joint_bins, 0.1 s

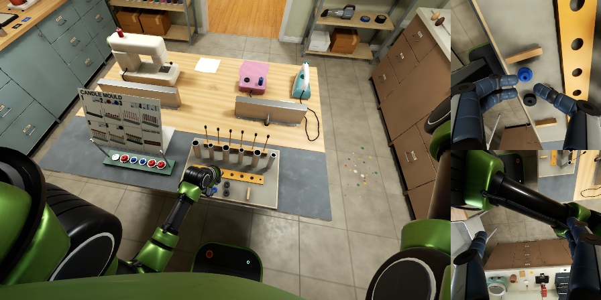R joints 29 79 128 20 115 -14, 234 -343 1587, 0 0 -100, 100 0 0, 126, tips 0 -75 146, 12 74 147, -12 74 147. L joints -13 -17 109 11 -55 168, 403 120 905, -4 -5 -100, 92 -39 -2, 22, tips 0 20 130, 12 -19 131, -12 -19 131. Torso joints 779. Base. Head 10 59. Camera 100 11 1769, 51 9 -86, 18 -98 0

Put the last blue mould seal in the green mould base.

128 128 128 128 128 128 255 128 128 128 128 128 128 128 128 128 128 128 123 129 132 127 37 128 128 128 128 128 128 128 129 128 128 128 128 128 128 128
